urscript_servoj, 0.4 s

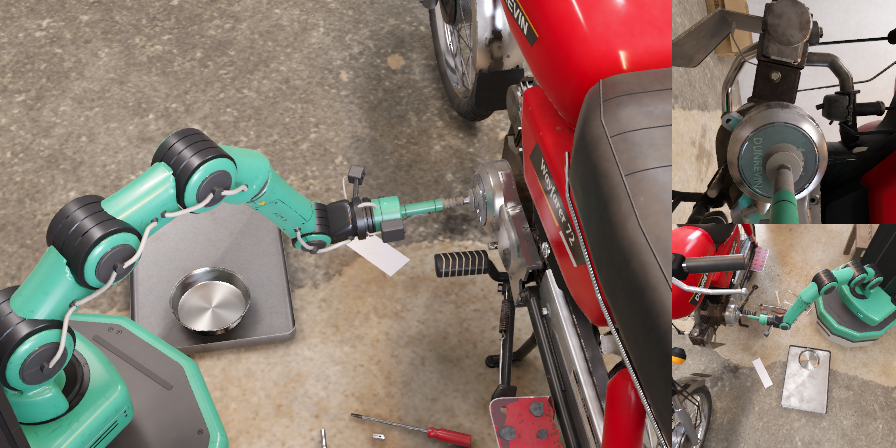R joints 12 56 13 80 36 -69 75, 720 -296 353, 70 -71 7, -7 3 100, 0. Torso joints 38. Camera -318 -809 1577, 53 41 -75, 59 -80 -2
servoj([0.2152, 0.9824, 0.2346, 1.3981, 0.6237, -1.2036, 1.3012])
rq_move(255)
set_torso([0.038])

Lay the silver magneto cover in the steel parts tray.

servoj([0.1576, 0.7889, 0.2908, 1.6047, 0.6598, -1.2703, 1.3134])
